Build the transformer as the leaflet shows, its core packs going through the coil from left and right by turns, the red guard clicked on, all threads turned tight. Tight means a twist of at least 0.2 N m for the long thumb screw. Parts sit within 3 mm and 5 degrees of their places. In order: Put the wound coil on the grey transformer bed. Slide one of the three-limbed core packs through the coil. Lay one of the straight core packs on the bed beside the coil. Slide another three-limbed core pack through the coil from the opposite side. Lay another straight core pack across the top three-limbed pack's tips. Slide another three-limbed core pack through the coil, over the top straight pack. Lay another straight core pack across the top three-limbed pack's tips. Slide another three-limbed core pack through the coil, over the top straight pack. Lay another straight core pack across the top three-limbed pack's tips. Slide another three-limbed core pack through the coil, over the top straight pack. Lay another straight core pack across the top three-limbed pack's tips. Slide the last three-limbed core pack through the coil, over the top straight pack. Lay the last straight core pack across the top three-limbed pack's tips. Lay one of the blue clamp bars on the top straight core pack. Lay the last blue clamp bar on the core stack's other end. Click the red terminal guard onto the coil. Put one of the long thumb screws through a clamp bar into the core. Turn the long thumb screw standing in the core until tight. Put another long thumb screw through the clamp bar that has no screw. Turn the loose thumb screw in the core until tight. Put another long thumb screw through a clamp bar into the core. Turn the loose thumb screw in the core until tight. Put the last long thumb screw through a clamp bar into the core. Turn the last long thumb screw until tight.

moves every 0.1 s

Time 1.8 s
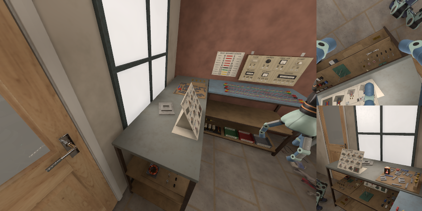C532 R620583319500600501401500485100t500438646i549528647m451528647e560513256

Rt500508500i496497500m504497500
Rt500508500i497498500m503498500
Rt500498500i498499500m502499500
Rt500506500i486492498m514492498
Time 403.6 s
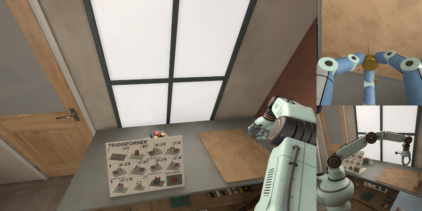C532 R660632373499600501511500599018t500484646i516509646m485508646e606559306

B500519500
B500514500
B500508500
hold
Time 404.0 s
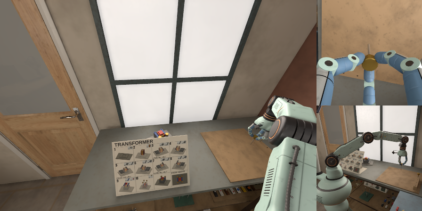C532 R660632373499600501511500599018t500484646i516509646m485508646e606559306

hold
hold
hold
hold
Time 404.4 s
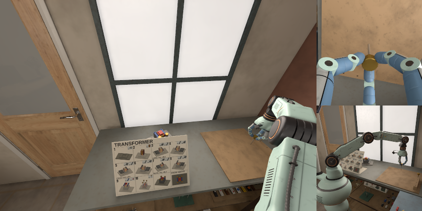C532 R660633373499600500511500599018t500484646i516509646m485508646e605559306

R490499502500498500500
R480499504500495500500
R471498506500492500500
R465497507500489500500
